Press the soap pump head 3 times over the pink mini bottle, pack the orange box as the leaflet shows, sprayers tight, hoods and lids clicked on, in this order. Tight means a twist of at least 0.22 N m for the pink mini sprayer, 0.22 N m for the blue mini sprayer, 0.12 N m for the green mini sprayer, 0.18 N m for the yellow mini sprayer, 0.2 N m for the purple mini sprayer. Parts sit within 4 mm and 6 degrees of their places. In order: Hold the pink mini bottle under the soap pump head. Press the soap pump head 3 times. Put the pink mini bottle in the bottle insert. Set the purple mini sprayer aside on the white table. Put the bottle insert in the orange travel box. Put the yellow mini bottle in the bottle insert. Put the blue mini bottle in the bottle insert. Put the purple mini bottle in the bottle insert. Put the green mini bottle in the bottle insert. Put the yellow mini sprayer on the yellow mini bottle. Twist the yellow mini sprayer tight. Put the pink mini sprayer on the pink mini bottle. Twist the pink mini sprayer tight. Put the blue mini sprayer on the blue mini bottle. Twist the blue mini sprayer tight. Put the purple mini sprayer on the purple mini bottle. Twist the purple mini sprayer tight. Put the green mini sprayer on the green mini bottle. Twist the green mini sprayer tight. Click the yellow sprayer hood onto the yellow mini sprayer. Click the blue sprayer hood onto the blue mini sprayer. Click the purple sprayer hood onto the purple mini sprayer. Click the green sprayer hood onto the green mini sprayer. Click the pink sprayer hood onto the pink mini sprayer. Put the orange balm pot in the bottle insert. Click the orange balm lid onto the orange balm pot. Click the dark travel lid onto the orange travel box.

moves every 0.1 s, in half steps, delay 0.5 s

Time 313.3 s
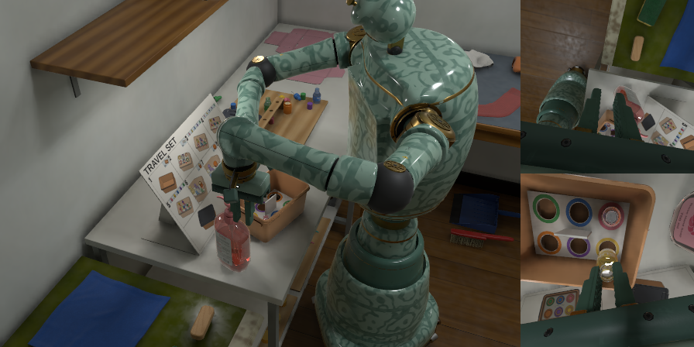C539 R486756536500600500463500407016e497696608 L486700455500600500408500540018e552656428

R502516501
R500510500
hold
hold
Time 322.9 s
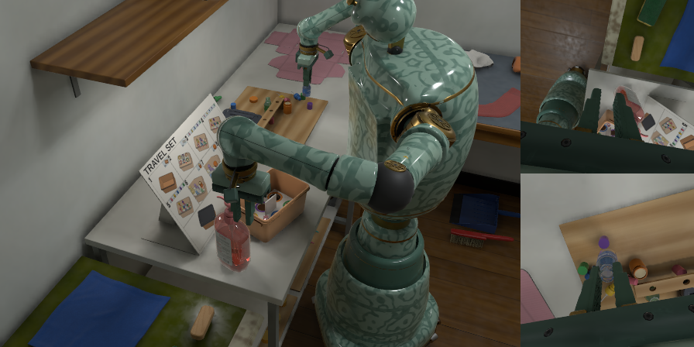C539 R538754692500600500462500408016e600662686 L486700455500600500408500540018e552656428

R430484424e415538505
R437486420
R453486415
R469488407500498500500
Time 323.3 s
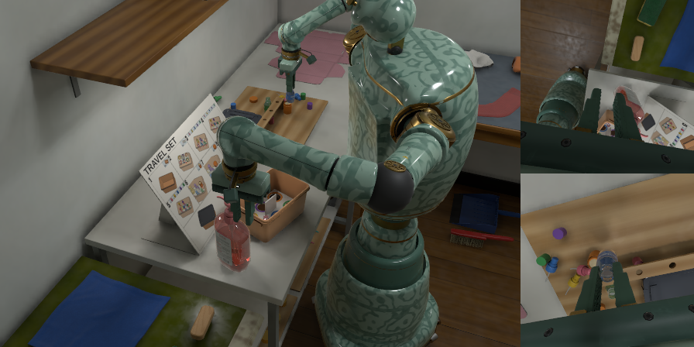C539 R521750676500600500462500407016e585665690 L486700455500600500408500540018e552656428

R488488401
R502488396
R508490393
R508490393
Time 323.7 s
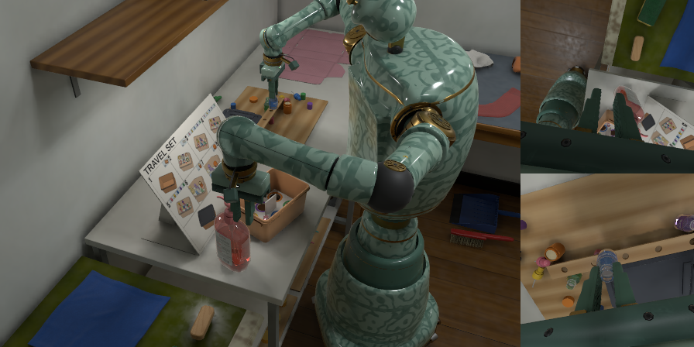C539 R505747658500600500462500407016e567673692 L486700455500600500408500540018e552656428

R508490393
R510490393
R510490393
R508490393
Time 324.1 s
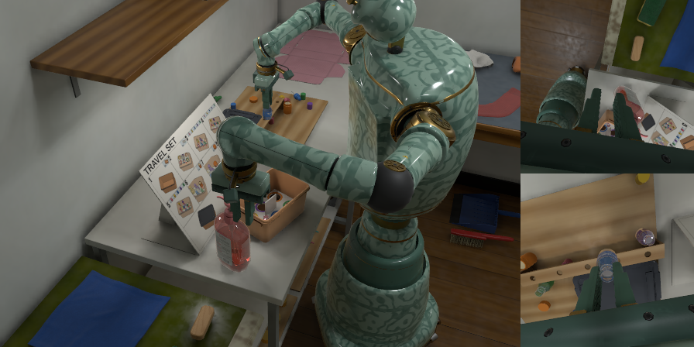C539 R501744634500600500463500407016e547683687 L486700455500600500408500540018e552656428

R508490393
R508490393
R508490393
R508488393
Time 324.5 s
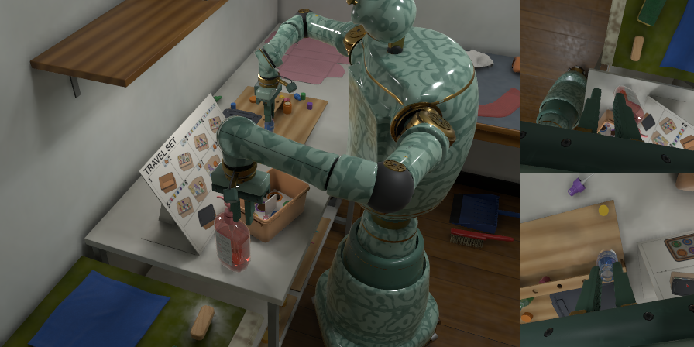C539 R503742610500600500463500407016e527690676 L486700455500600500408500540018e552656428

R508488393
R510490393498498499500
R508490393e465496389
R508490393e475498392
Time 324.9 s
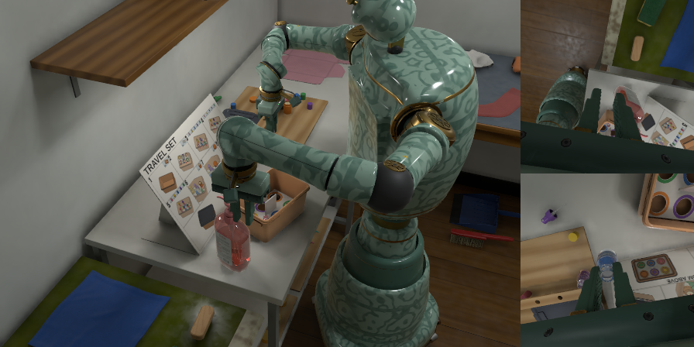C539 R504740586500600500463500407016e509691656 L485700455500600500408500540018e552656428

R507494399e486502402
R506500410
R506510429
R503518453
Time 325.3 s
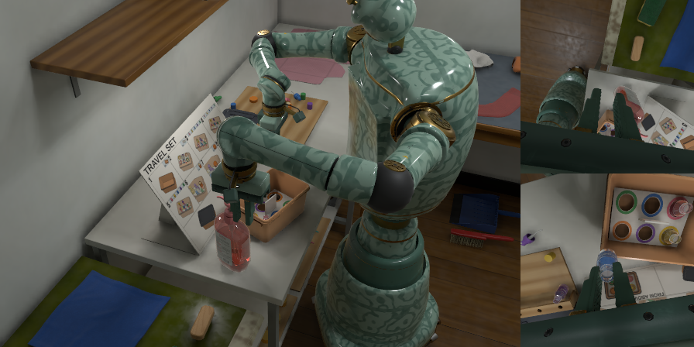C539 R505738566500600501463501407016e500688638 L486700455500600500408500540018e552656428

R501520476
R499518493
R500512500
hold
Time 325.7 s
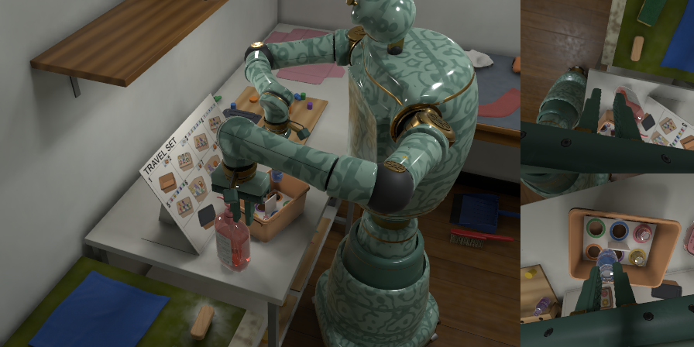C539 R507737542500600501464501407016e496688612 L486700455500600500408500540018e552656428

hold
hold
hold
hold
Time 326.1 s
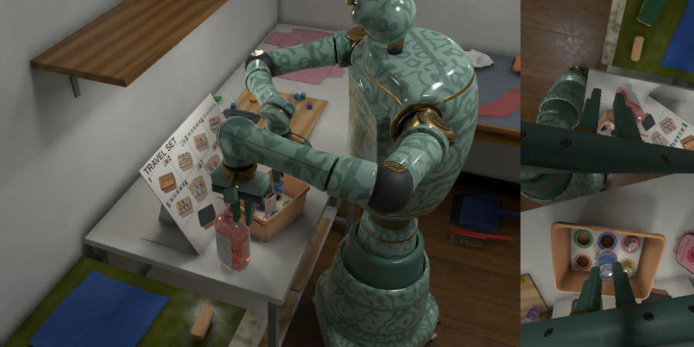C539 R507741537500600500464500407016e496691609 L486700455500600500408500540018e552656428

R502498501
hold
hold
hold
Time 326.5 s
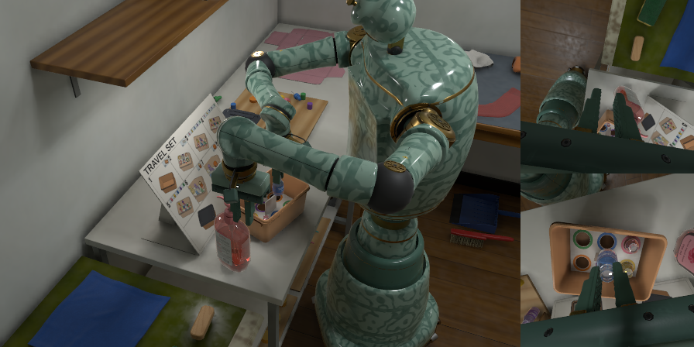C539 R507742537500600500464500407016e496691609 L486700455500600500408500540018e552656428

R503506499
R503518499
R503534499e507532499
R503546499e510544498
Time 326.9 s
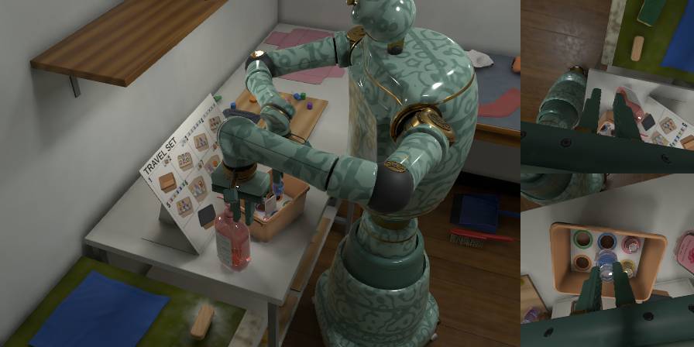C539 R507742537500600500464500407016e496691609 L486700455500600500408500540018e552656428

R503558499e513548500
R503566499e515550501
R502562501e517548502
R502552501e514542503
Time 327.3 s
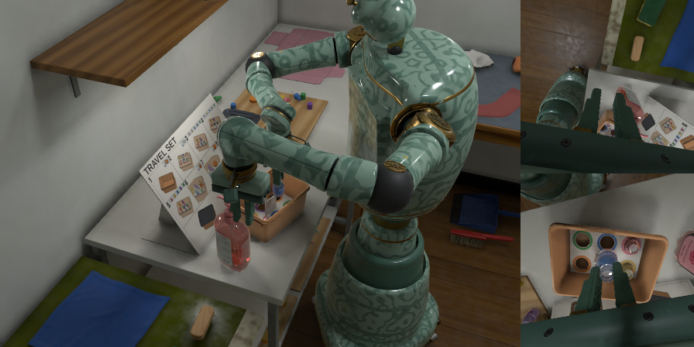C539 R507743537500600500464500407016e497692609 L486700455500600500408500540018e552656428

R502542501e513532502
R502536501e511526501
R500528500e511520501
R500524500
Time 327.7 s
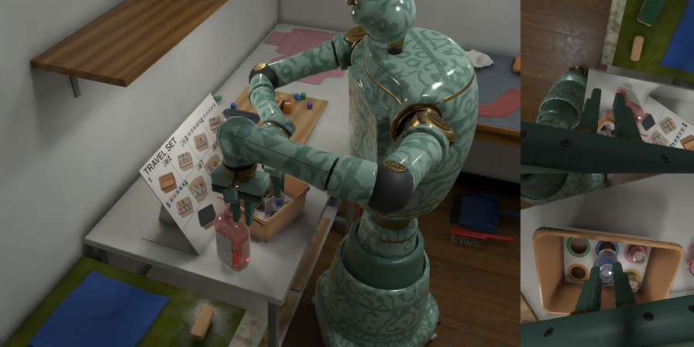C539 R508758537500600500464500407016e500705609 L486700455500600500408500540018e552656428

R502516501
R502510501
R500504500
R500502500
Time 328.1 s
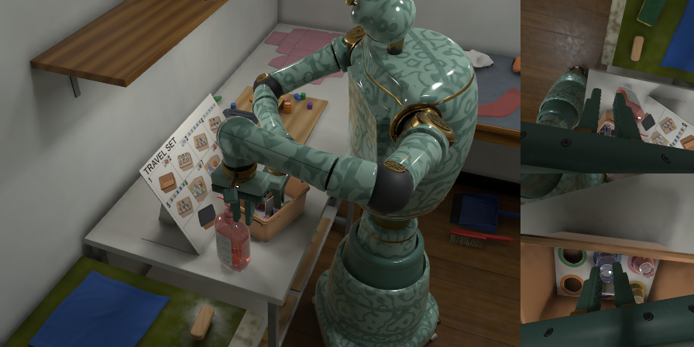C539 R508767537500600500464500407016e503711609 L486700455500600500408500540018e552656428

hold
hold
R500502500500500500515
R500502500500500500509
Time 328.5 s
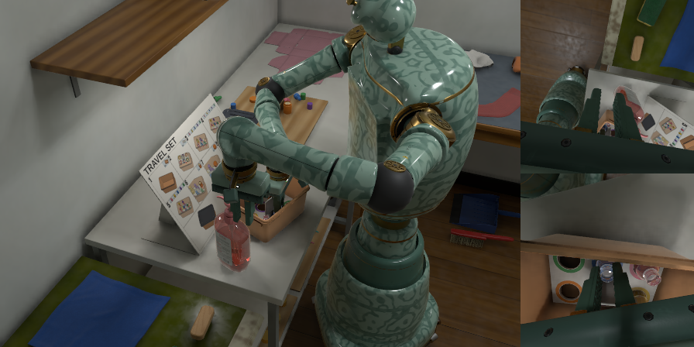C539 R508770537500600500464500407016e504713610 L486700455500600500408500540018e552656428

hold
hold
R502494501
R502484501
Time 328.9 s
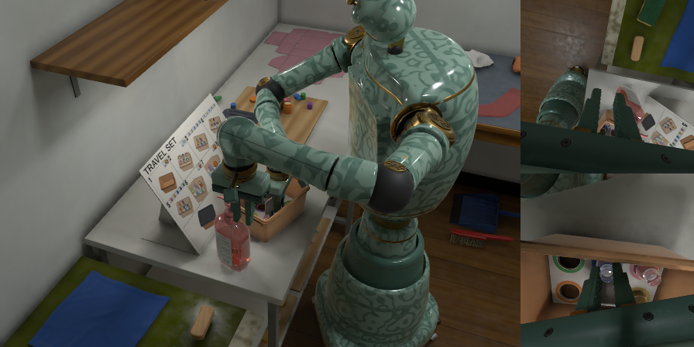C539 R508770537500600500464500407016e504713609 L486700455500600500408500540018e552656428

R500468500
R500450500
R499440506
R494438517
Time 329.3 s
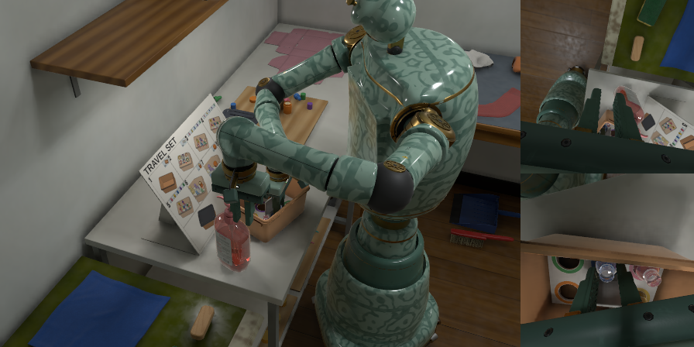C539 R508770537500600500464500407025e504713609 L486700455500600500408500540018e552656428

R485448535e487466531
R476466555e493482555
R467484573500502500500e501492572
R461498585e508498584
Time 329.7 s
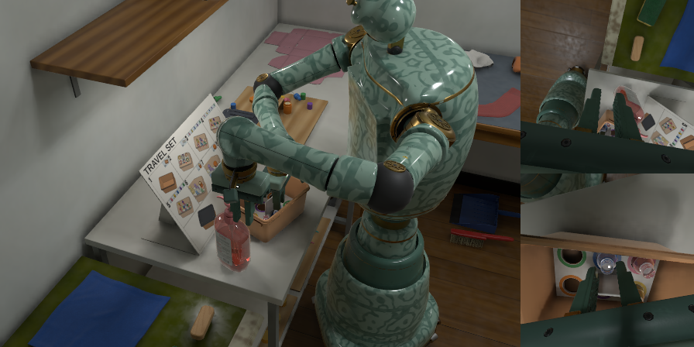C539 R508762537500600500464500407025e501706610 L486700455500600500408500540018e552656428

R458506591e515502587
R457508593e521504586
R458506591e526502584
R460506592e530500579
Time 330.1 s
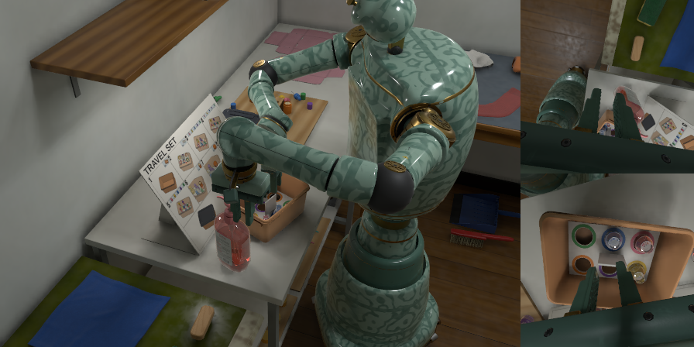C539 R505753544500600500464499407025e499701617 L486700455500600500408500540018e552656428

R466506592e536498577
R479508594e541498576
R491506596
R504506597
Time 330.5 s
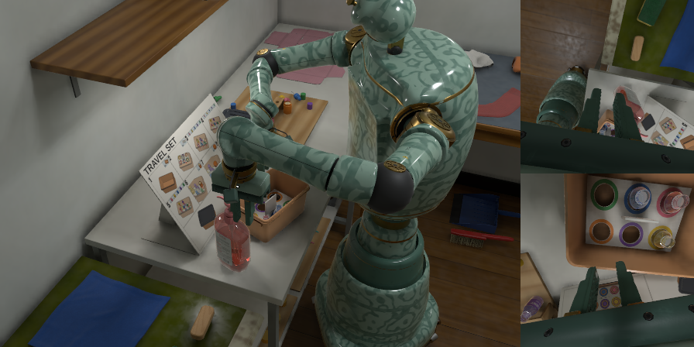C539 R496753563500600499463499407025e502701636 L486700455500600500408500540018e552656428

R512508599502502501500
R518508600
R519508594
R516506581
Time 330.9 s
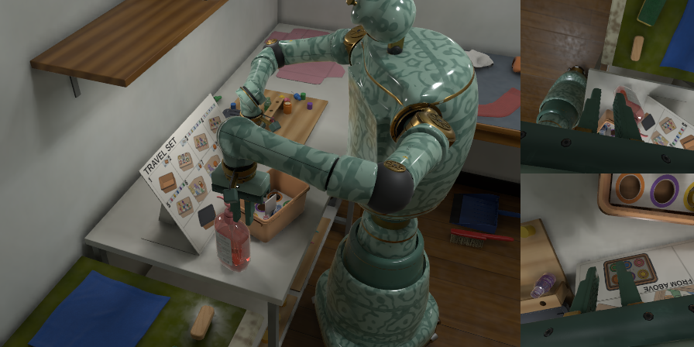C539 R488755586500600499463499407025e513701658 L485700455500600500408500540018e552656428

R514504562
R509502542
R504502524
R502500510
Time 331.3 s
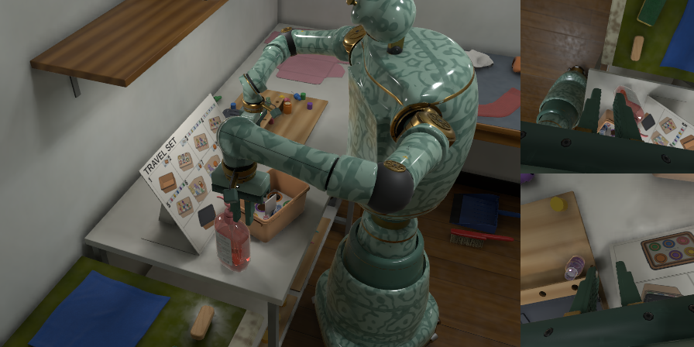C539 R491757605500600500462500407025e524698671 L486700455500600500408500540018e552656428

hold
hold
hold
R500506500
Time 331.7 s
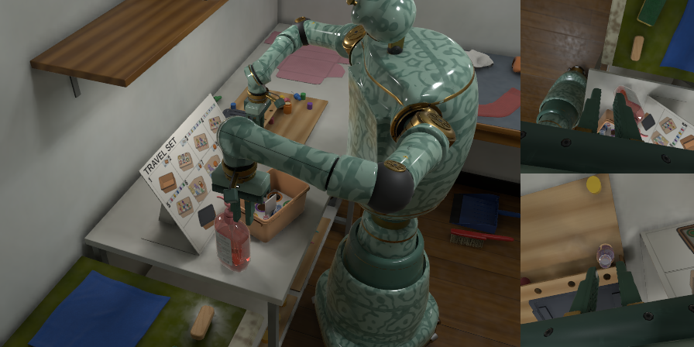C539 R494758620500600500462500407025e534694680 L486700455500600500408500540018e552656428

R498512499
R497518496
R497526496
R499530497
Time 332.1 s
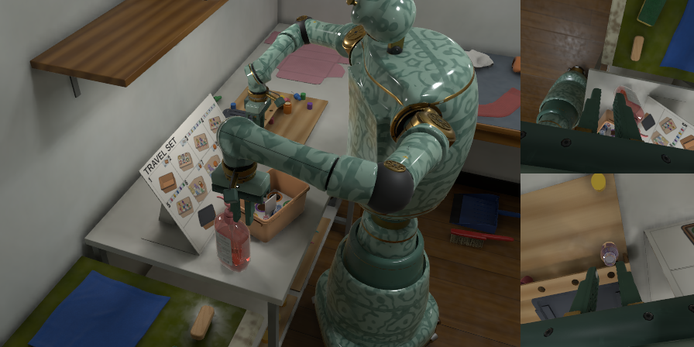C539 R494758621500600500462500407025e535694680 L486700455500600500408500540018e552656428

R501532498
R500526500
R500520500
R500512500
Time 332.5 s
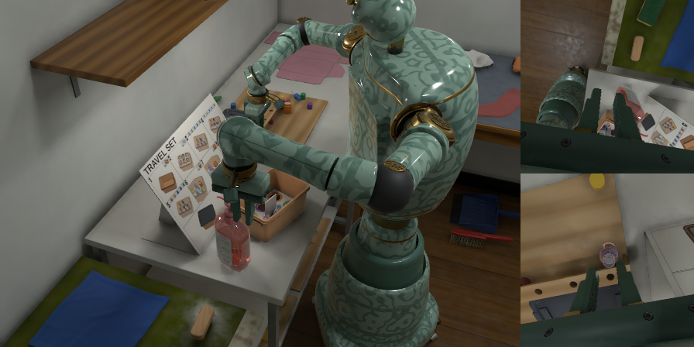C539 R493760621500600500462500407025e535695680 L486700455500600500408500540018e552656428

R502508501
hold
hold
R500498500498500499475
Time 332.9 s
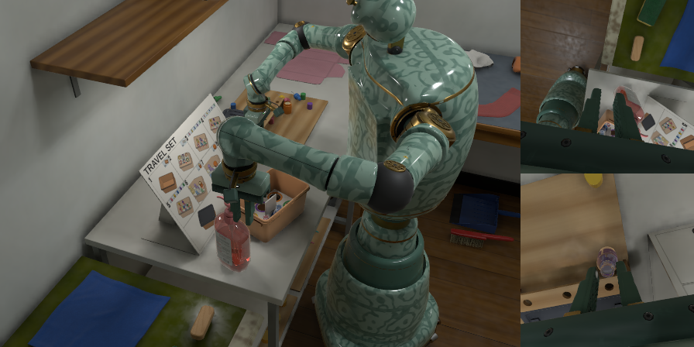C539 R493768620500600500462500407025e534698678 L486700455500600500408500540018e552656428

hold
hold
hold
hold
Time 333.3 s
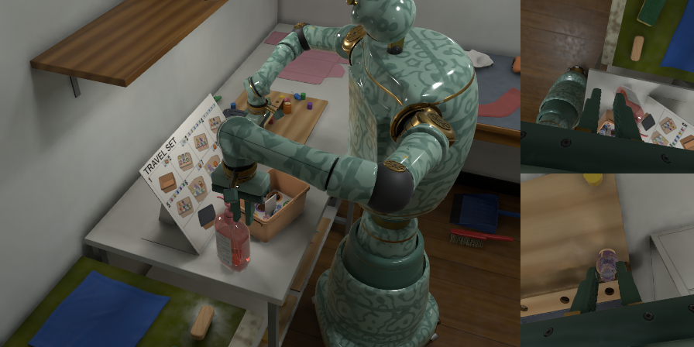C539 R493769620500600500462500407025e534699678 L486700455500600500408500540018e552656428

hold
R501498498
R503496499
R510494498
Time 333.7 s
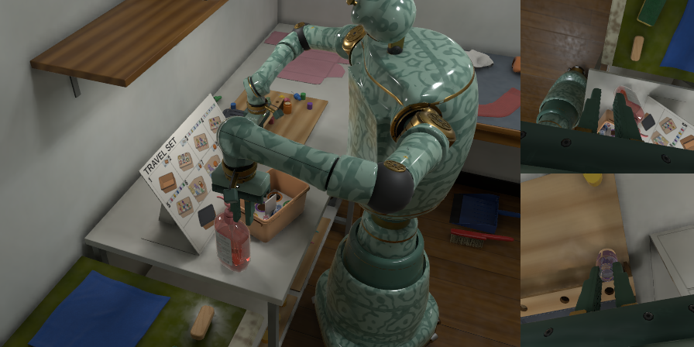C539 R493769620500600499462500407016e534699678 L486700455500600500408500540018e552656428

R516494494
R516496494
R512498495
R508492497
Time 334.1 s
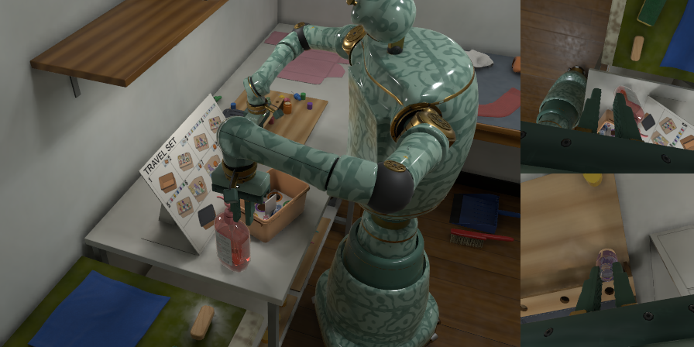C539 R493769620500600499462500407016e534699678 L486700455500600500408500540018e552656428

R504482500
R504466500
R504452495
R504444487
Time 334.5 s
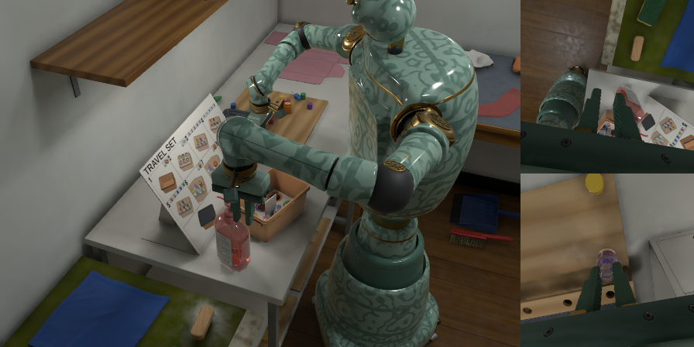C539 R496768619500600499462500407016e535698679 L486700455500600500408500540018e552656428

R505442476
R504448455
R501458434
R500468413
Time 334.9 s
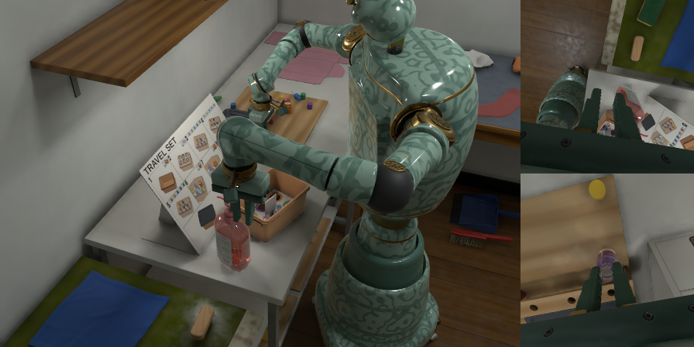C539 R497763619500600499462499407016e535695680 L486700455500600500408500540018e552656428

R500474400
R498476394
R500474395500498500500
R500474395e435494406
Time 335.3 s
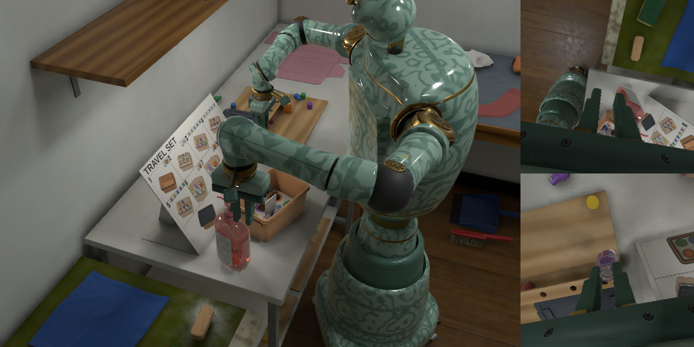C539 R497751611500600499462499407016e528694675 L486700455500600500408500540018e552656428

R500474395e444494404
R500476395e452488401
R499476397e461484401
R499482402e470488406
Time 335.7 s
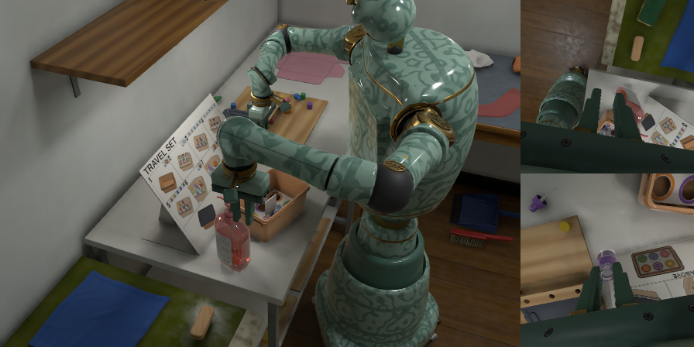C539 R497746592500600500462500407016e515695663 L485700455500600500408500540018e552656428

R499488411e479492414
R499500433e491502436
R500512455
R501518476
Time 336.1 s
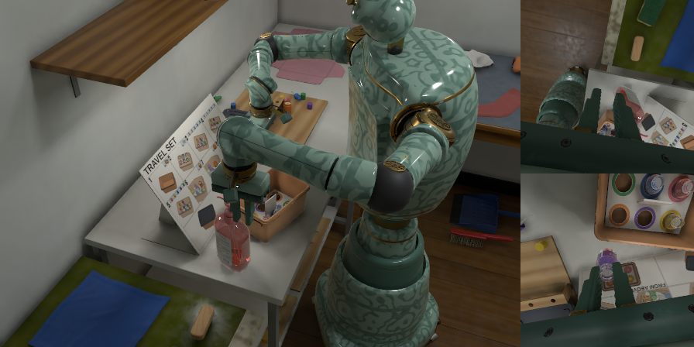C539 R496740566500600501463501407016e500691636 L485700455500600500408500540018e552656428

R502518492498498499500
R500510500
hold
hold
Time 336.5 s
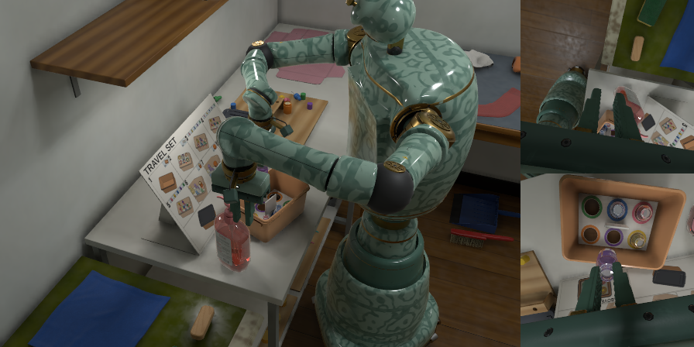C539 R496738549500600501463501407016e497691621 L485700455500600500408500540018e552656428

hold
R500508500
R500518500
R502532501
